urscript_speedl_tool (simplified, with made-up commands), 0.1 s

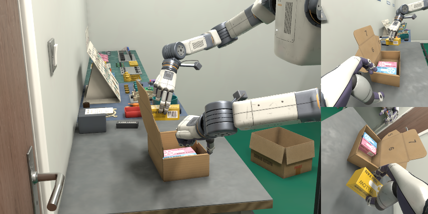R 3 451 1509, -26 97 3, -8 1 -100, 47, tips 15 18 124, 24 80 125, 6 80 125, -10 43 56, -22 42 51. L 97 429 1081, 16 84 52, 72 26 -64, 57, tips 14 -11 124, 23 -82 126, 6 -83 125, -10 -40 67, -21 -39 60. Base. Camera 582, -1 28 96, 100 2 0

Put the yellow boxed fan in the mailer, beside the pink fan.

right: speedl(in_tool([0.033, 0.237, -0.009, -0.12, 0.01, -0.42]), a=5)
right: rq_move(170)
right: set_thumb([0.000, 0.000, 0.000])
right: set_index([0.000, 0.000, 0.000])
right: set_middle([0.000, 0.000, 0.000])
right: set_ring([0.000, 0.000, 0.000])
right: set_little([0.000, 0.000, 0.000])
left: speedl(in_tool([0.000, 0.000, 0.000, 0.00, 0.00, 0.00]), a=5)
left: rq_move(103)
left: set_thumb([0.000, 0.000, 0.000])
left: set_index([0.000, 0.000, 0.000])
left: set_middle([0.000, 0.000, 0.000])
left: set_ring([0.000, 0.000, 0.000])
left: set_little([0.000, 0.000, 0.000])
set_base([0.000, 0.000, 0.00])
